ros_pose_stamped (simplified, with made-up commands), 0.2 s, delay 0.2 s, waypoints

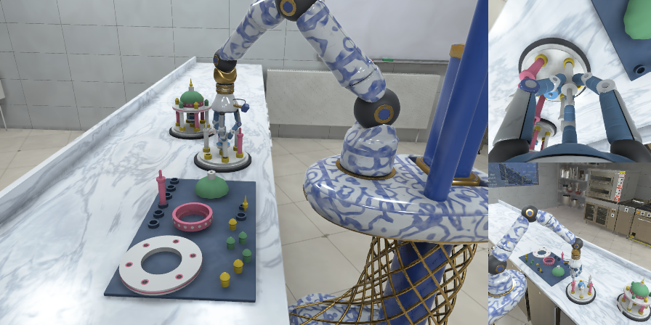R 471 -223 122, 0 1 -100, 94 34 0, 13, tips 0 -15 146, 12 7 147, -13 7 147. Base. Camera 389 849 509, 1 -91 -41, -100 -2 2
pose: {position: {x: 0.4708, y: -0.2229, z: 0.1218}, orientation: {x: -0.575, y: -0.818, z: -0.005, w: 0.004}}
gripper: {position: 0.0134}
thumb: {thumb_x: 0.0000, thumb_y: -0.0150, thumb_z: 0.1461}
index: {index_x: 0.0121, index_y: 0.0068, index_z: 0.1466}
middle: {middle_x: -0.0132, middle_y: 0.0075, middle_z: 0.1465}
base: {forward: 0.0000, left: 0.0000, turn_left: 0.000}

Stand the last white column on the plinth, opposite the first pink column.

pose: {position: {x: 0.4706, y: -0.2230, z: 0.1144}, orientation: {x: -0.575, y: -0.818, z: -0.007, w: 0.004}}
gripper: {position: 0.0000}
thumb: {thumb_x: 0.0000, thumb_y: -0.0110, thumb_z: 0.1440}
index: {index_x: 0.0067, index_y: 0.0035, index_z: 0.1432}
middle: {middle_x: -0.0077, middle_y: 0.0042, middle_z: 0.1435}
base: {forward: 0.0001, left: 0.0006, turn_left: 0.000}
